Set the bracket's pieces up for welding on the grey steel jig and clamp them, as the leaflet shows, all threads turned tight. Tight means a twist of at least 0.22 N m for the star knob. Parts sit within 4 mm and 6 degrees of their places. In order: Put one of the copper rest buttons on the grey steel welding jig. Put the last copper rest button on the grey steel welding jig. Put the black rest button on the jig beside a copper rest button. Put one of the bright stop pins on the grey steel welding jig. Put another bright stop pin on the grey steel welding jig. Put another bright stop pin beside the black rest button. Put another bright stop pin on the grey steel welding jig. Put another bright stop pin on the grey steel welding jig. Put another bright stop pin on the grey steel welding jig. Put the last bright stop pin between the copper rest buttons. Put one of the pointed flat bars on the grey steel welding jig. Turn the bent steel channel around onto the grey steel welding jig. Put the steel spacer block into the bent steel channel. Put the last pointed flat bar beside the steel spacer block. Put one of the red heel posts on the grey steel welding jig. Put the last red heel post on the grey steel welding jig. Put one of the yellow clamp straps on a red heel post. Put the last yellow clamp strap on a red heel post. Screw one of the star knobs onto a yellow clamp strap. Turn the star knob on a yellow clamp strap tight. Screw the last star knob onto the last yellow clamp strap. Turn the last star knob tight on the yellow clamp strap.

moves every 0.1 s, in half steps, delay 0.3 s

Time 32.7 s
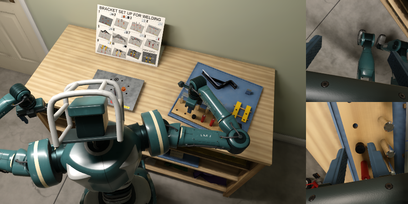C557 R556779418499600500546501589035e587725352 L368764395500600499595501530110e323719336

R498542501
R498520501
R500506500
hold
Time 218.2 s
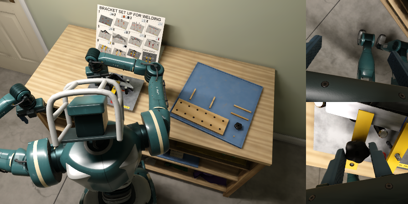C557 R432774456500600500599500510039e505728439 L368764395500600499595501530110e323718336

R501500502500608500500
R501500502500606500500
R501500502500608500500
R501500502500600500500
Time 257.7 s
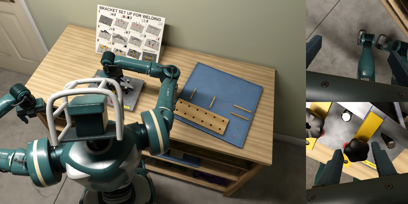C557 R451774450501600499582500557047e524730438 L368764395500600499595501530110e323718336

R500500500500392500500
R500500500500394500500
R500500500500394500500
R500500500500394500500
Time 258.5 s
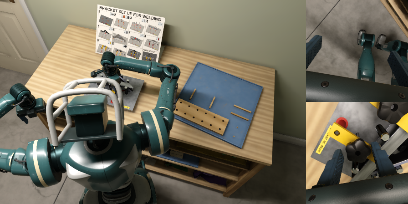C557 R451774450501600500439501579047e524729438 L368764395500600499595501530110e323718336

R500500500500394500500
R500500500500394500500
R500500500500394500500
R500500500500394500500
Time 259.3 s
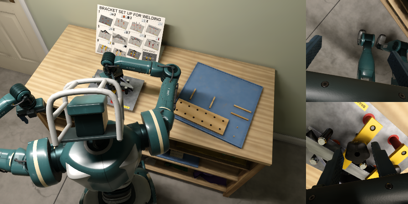C557 R451774450500600500424500436047e524729438 L368764395500600499595501530110e323718336

hold
hold
R500500500500502500460
R500500500500500500460
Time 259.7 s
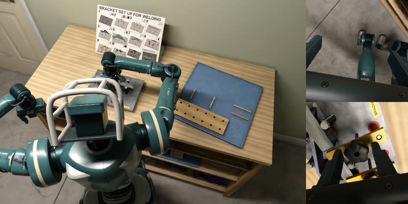C557 R451773450500600500453500412047e525728438 L368764395500600499595501530110e323718336

R500500500500500500460
R498500501500500500490
R498500501500508500490
R498502501500544500490
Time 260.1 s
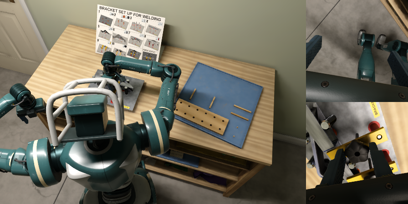C557 R451773450500600500453500412039e525728438 L368764395500600499595501530110e323718336

R500502500500584500500
R500502500500604500500
R500502500500608500500
R501502502500606500500
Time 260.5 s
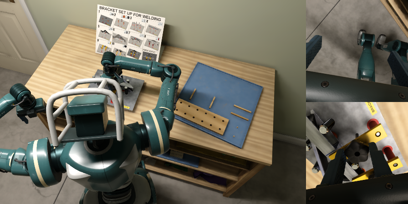C557 R451773450500600500434500425039e524728438 L368764395500600499595501530110e323718336

R501502502500606500500e498498501
R501502502500608500500
R502502501500608500500
R502502501500606500500
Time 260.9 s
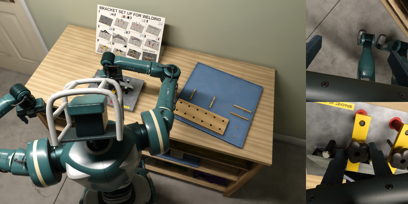C557 R451773450501600500400501495039e524729438 L368764395500600499595501530110e323718336

R502502501500608500500
R504502501500608500500
R504502501500606500500
R504502501500606500500
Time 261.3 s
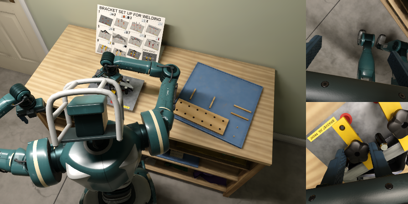C557 R451773450501600500428501569039e524729438 L368764395500600499595501530110e323718336

R504502499500608500500e502498499
R504502499500608500500
R506502498500608500500
R505502496499606498500
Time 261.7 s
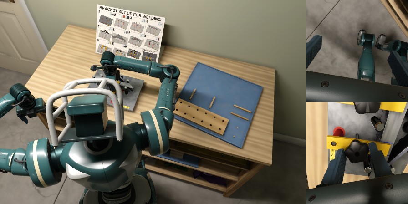C557 R451773450500600499500501600039e523730438 L368764395500600499595501530110e323718336

R505502496498606499500
R503502497498606499500
R503502495498608499500
R503502495498608501500
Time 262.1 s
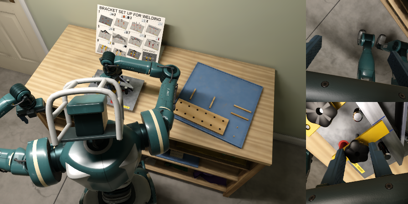C557 R451773450500600500572500569039e524730438 L368764395500600499595501530110e323717336

R503502495498606501500e500498500
R503502495498606501500 Le501508502
R501502496498606501500
R501502496498606501500
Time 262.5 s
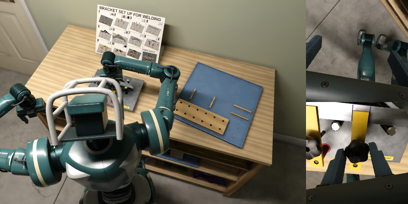C557 R451774451500600500600500495039e524731438 L368764395500600499595501530110e323717336

R501502496498606501500e500498500
R499502496499606502500
R499502496499600502500
R499502496500562500500
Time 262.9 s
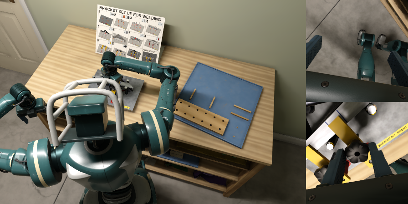C557 R451774450500600500566500425039e524732438 L368764395500600499595501530110e323718336

R499500498500522500500
hold
hold
R499500498500498500510
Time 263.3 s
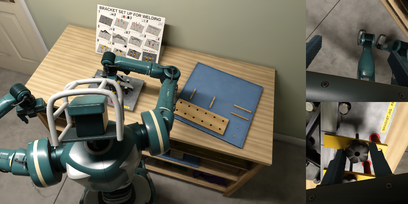C557 R451774450500600500514500401039e524732437 L368764395500600499595501530110e323718336

R499500498500498500508
hold
hold
R500502500500478500500
R500500500500436500500
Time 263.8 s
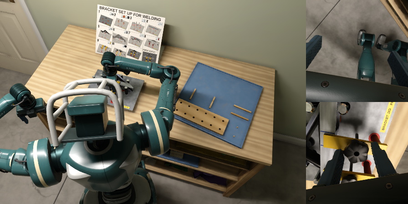C557 R451774450500600500514500401047e524732438 L368764395500600499595501530110e323718336

R500500500498408501500
R500500500498400501500
R500500500501398502500
R500500500501398502500
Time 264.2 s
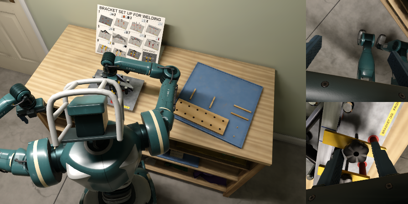C557 R451774450500600500536500407047e524732438 L368764395500600499595501530110e323718336

R500500500500398500500
R498500501500398500500
R500500500500398500500
R500500500500396500500
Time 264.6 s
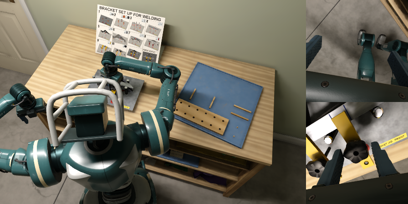C557 R451774450500600499590500457047e524731437 L368764395500600499595501530110e323718336

R500500500500398500500
R500500500501398502500
R500500500501398502500
R501500502500398500500
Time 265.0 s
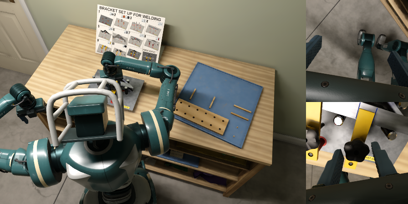C557 R451774450501600499594500533047e524731438 L368764395500600499595501530110e323718336

R500500500500398500500
R500500500500398500500
R500500500500398500500
R500500500500398500500
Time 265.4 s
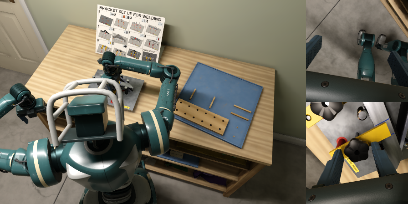C557 R451774450501600499545501589047e524730438 L368764395500600499595501530110e323718336

R500500500500398500500
R500500500500398500500
R500500500500398500500
R500500500500398500500
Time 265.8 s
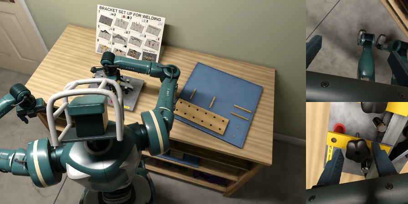C557 R451774450501600499469501595047e524730438 L368764395500600499595501530110e323718336

R500500500500398500500
R500500500500398500500
R500500500500398500500
R500500500500398500500
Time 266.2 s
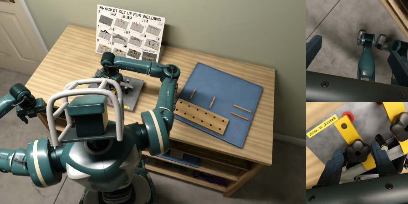C557 R451774450501600500412501547047e524729438 L368764395500600499595501530110e323718336

R500500500500422500500
R500500500500462500500
hold
hold
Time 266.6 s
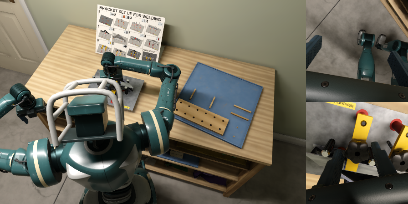C557 R451774450500600500404500471047e524729438 L368764395500600499595501530110e323718336

R500500500500502500460
R500500500500502500460
R500500500500500500460
R500500500500500500490
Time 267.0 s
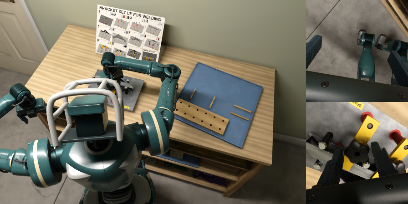C557 R451774450500600500410500456047e524729438 L368764395500600499595501530110e323718336

R500500500500508500490
R500500500500544500490
R501500502500582500500e498496501
R501500502500598500500
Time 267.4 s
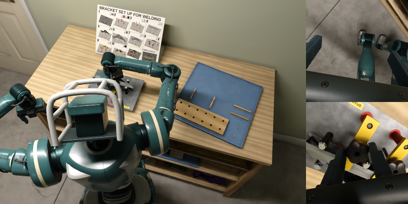C557 R451774450500600500410500456039e524729438 L368764395500600499595501530110e323718336

R502500501500602500500
R502500501500602500500
R502500501500602500500
R502500501500602500500
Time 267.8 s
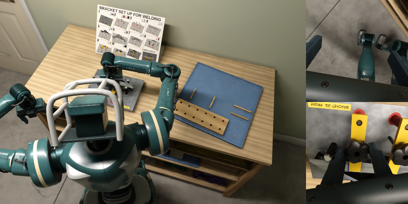C557 R451774450501600500400501506039e524729438 L368764395500600499595501530110e323718336

R502500501500604500500
R504500501500604500500
R504500499500602500500
R504500499500604500500
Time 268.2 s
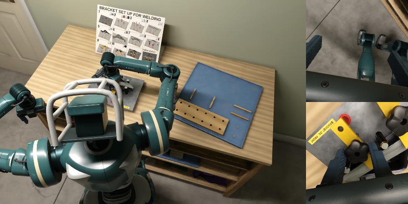C557 R451774450501600500432501573039e524729438 L368764395500600499595501530110e323718336

R504500499500604500500e502498499
R504500499500602500500
R504500499500604500500
R503500497500604500500
